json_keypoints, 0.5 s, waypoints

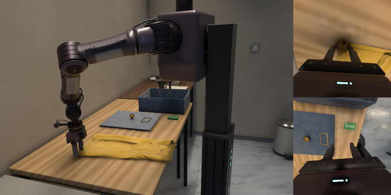R 282 -301 972, 0 0 -100, -94 -35 0, 50. L 488 271 800, -1 1 -100, 35 -94 -1, 46. Base. Camera -270 952 1333, 46 -84 -27, -88 -47 -4
{"right": {"points": [282.3, -301.1, 1092.1, 315.1, -289.0, 972.1, 249.1, -313.2, 972.2]}, "left": {"points": [488.3, 270.6, 920.4, 499.1, 240.2, 800.2, 476.1, 302.3, 800.7]}, "base": [0.0, 0.0, 0.000]}

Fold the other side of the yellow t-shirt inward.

{"right": {"points": [282.6, -301.3, 1092.0, 315.4, -289.2, 971.9, 249.3, -313.4, 972.0]}, "left": {"points": [488.4, 270.1, 920.1, 495.3, 250.2, 799.9, 479.9, 291.5, 800.2]}, "base": [-0.1, -0.1, 0.000]}
